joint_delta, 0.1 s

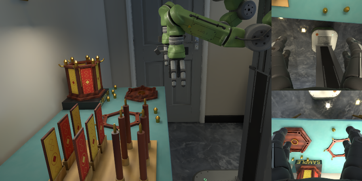R joints -16 -49 93 74 106 164 32, 373 -114 247, 0 0 -100, 0 100 0, 126, tips 18 -74 147, 18 74 147, -18 74 147, -18 -74 147. L joints -12 -53 88 78 118 150 -140, 363 138 214, 0 0 -100, 0 -100 0, 126, tips 18 74 147, 18 -74 147, -18 -74 147, -18 74 147. Torso joints 817. Base. Camera 470 1007 455, 8 -95 -31, -100 -6 -6

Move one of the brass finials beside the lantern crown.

R500498502499500501499500 B547466517
